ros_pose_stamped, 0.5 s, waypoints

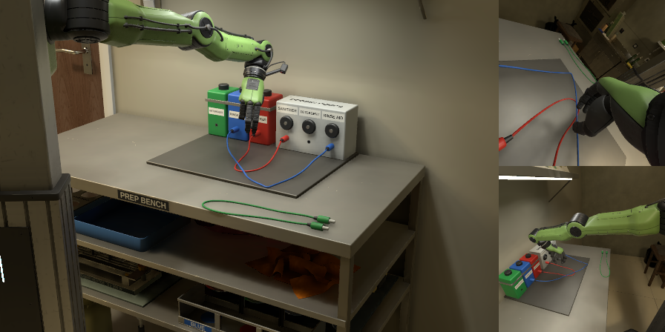R 421 -542 113, 2 11 -99, -99 16 0, 27, tips 15 26 124, 24 68 125, 6 68 125, -10 40 66. Base. Camera -1356 -458 654, 94 -4 -35, -4 -100 0
pose: {position: {x: 0.4207, y: -0.5418, z: 0.1131}, orientation: {x: -0.647, y: 0.760, z: 0.038, w: 0.043}}
gripper: {position: 0.0273}
thumb: {thumb_x: 0.0151, thumb_y: 0.0255, thumb_z: 0.1244}
index: {index_x: 0.0236, index_y: 0.0676, index_z: 0.1251}
middle: {middle_x: 0.0061, middle_y: 0.0681, middle_z: 0.1254}
ring: {ring_x: -0.0098, ring_y: 0.0401, ring_z: 0.0660}
base: {forward: 0.0000, left: 0.0000, turn_left: 0.000}

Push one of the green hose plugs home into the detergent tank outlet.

pose: {position: {x: 0.4187, y: -0.5417, z: 0.1131}, orientation: {x: -0.647, y: 0.760, z: 0.038, w: 0.044}}
gripper: {position: 0.0272}
thumb: {thumb_x: 0.0153, thumb_y: 0.0248, thumb_z: 0.1244}
index: {index_x: 0.0236, index_y: 0.0673, index_z: 0.1254}
middle: {middle_x: 0.0059, middle_y: 0.0687, middle_z: 0.1252}
ring: {ring_x: -0.0098, ring_y: 0.0406, ring_z: 0.0658}
base: {forward: -0.0074, left: 0.0010, turn_left: -0.277}
